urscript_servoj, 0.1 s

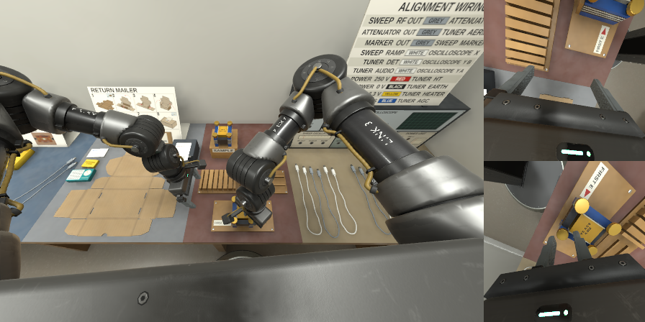R joints 93 -5 -117 131 -67 -15 92, 291 -51 110, 0 0 -100, 76 65 0, 34. L joints 98 28 -122 124 -50 -9 85, 404 151 123, -1 -21 -98, -100 8 0, 110. Torso joints 798. Base. Head -4 54. Camera 123 -5 684, 58 -5 -81, -8 -100 0
servoj([1.6283, -0.0843, -2.0426, 2.2912, -1.1618, -0.2652, 1.6030]) # right
rq_move(177) # right
servoj([1.7046, 0.4936, -2.1313, 2.1718, -0.8758, -0.1593, 1.4893]) # left
rq_move(0) # left
set_torso([0.798])
set_base([0.000, 0.000, 0.0000])
set_head([-0.0767, 0.9440])

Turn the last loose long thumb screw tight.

servoj([1.6321, -0.0781, -2.0279, 2.2572, -1.1633, -0.2382, 1.0623]) # right
servoj([1.7039, 0.4939, -2.1315, 2.1714, -0.8753, -0.1593, 1.4884]) # left
set_base([0.000, 0.000, 0.0001])
